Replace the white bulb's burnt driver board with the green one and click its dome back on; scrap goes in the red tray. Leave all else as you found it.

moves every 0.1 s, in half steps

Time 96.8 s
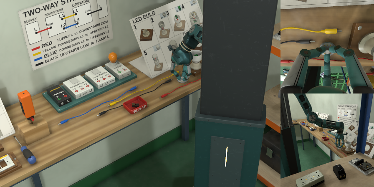C538 R531813678500600500600500509013t500486653i513508653m487507652e566732620

Rt500500499i499500500m504497500
Rt500503498i497498498m503498498
Rt500506497i492496496m507496496
Rt500509496i489494494m509495494
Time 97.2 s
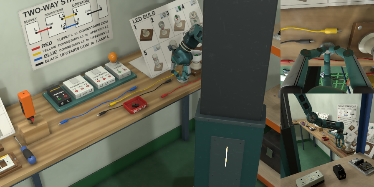C538 R531813677500600500600500509010t500488652i512507653m489507652e566732620

Rt500507497i491495495m507496496
hold
hold
R500476500
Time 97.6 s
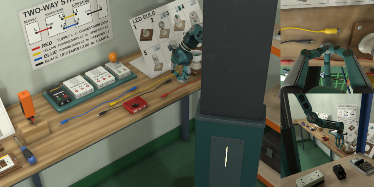C538 R531812677500600500600500509010t500488652i512507653m489507652e566732620

R500450500
R500428500
R503412501i491494495m508495495
R513406515t500508496i490494494m509495494
